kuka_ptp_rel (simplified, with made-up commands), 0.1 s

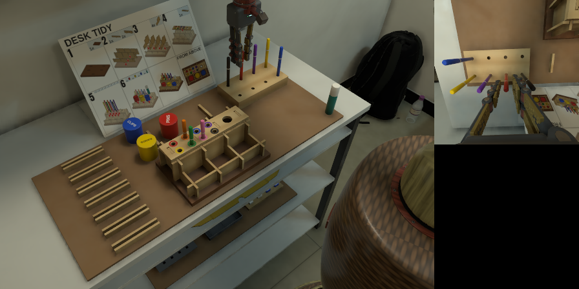R joints 32 44 25 64 0 47 -11, 638 -383 912, 0 0 -100, 37 93 0, 28. Torso joints 309. Base. Camera 182 521 1604, 35 -58 -74, -86 -51 -1

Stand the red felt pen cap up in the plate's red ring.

PTP_REL {A1 0.01, A2 0.22, A3 0.10, A4 -0.06, A5 0.00, A6 -0.25, A7 -0.01}
